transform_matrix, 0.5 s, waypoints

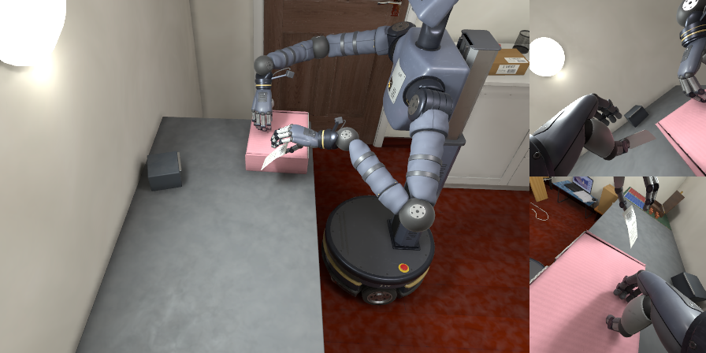R 558 -19 898, -13 -8 -99, 11 99 -9, 39, tips 15 20 124, 21 74 125, 4 74 125, -13 75 122, -28 77 109. L 509 219 991, 67 -10 -74, -73 11 -67, 40, tips 15 -19 124, 21 -74 125, 4 -74 126, -13 -75 122, -28 -76 109. Base. Camera 518 1270 1879, 3 -71 -70, -100 -5 1
right matrix: -0.985 0.110 -0.132 0.558 0.121 0.990 -0.076 -0.019 0.123 -0.091 -0.988 0.898; gripper: 0.039; thumb: 0.015 0.020 0.124; index: 0.021 0.074 0.125; middle: 0.004 0.074 0.125; ring: -0.013 0.075 0.122; little: -0.028 0.077 0.109
left matrix: -0.146 -0.733 0.665 0.509 -0.989 0.107 -0.099 0.219 0.001 -0.672 -0.740 0.991; gripper: 0.040; thumb: 0.015 -0.019 0.124; index: 0.021 -0.074 0.125; middle: 0.004 -0.074 0.126; ring: -0.013 -0.075 0.122; little: -0.028 -0.076 0.109
base: 0.000 0.000 0.000

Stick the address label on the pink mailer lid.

right matrix: -0.983 0.114 -0.141 0.559 0.127 0.988 -0.088 -0.023 0.129 -0.104 -0.986 0.900; gripper: 0.041; thumb: 0.015 0.021 0.124; middle: 0.004 0.077 0.127; little: -0.028 0.076 0.109
left matrix: -0.144 -0.733 0.665 0.511 -0.990 0.105 -0.098 0.214 0.002 -0.672 -0.741 0.995; gripper: 0.039; thumb: 0.015 -0.020 0.124; middle: 0.004 -0.074 0.125; ring: -0.013 -0.074 0.122; little: -0.028 -0.075 0.109
